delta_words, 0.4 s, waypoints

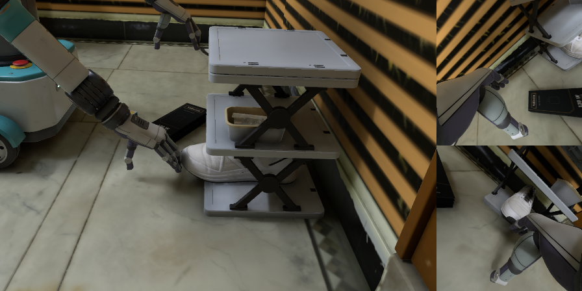R -127 485 711, 9 100 1, 100 -9 3, 93, tips 15 -10 122, 21 103 119, 4 105 123, -13 105 119, -28 101 99. L -103 301 1046, 0 100 0, -100 0 -3, 93, tips 15 10 122, 21 -103 119, 4 -105 123, -13 -106 119, -28 -102 98. Camera 528, 2 52 86, 100 -5 0

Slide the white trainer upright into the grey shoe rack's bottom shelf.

R right 8 up 1 tipaway 0t500500500i500501500m500500499r500500501l500500500 L right 0
